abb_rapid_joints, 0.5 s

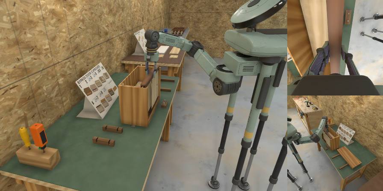R joints 73 111 -67 99 114 -107 138, 658 -152 280, 3 -1 -100, -97 26 -3, 31. Torso joints 603. Base. Camera 675 1065 731, 3 -89 -45, -100 -2 -2
MoveAbsJ [73.5,110.7,-67.3,98.6,113.9,-106.7,137.9], vmax, fine, tool0;
g_MoveTo 31.3;
Set_torso [603.3];
Set_base [0.0,0.0,0.0];

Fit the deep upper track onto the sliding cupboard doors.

MoveAbsJ [72.9,110.2,-68.8,98.3,114.0,-106.8,137.8], vmax, fine, tool0;
g_MoveTo 21.5;
Set_base [0.0,-0.1,0.0];
